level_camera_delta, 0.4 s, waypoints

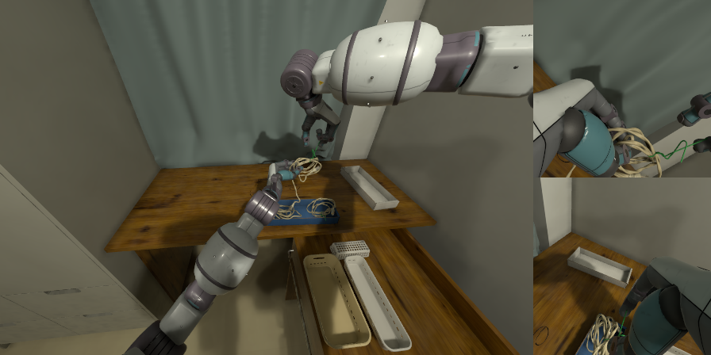R 173 269 595, -11 97 21, 99 8 13, 19, tips 22 30 153, 23 86 155, 9 55 93. L 124 376 592, 87 5 48, 49 0 -87, 0, tips 23 -51 151, 29 -69 153, 6 -70 153. Base. Head 0 36. Camera 750, 0 58 81, 100 0 0

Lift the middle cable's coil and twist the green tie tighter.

R503476495499517506499t500499501i500501500m500500500 L500500500500500500501t502479491i500515494m500506497 B499500500
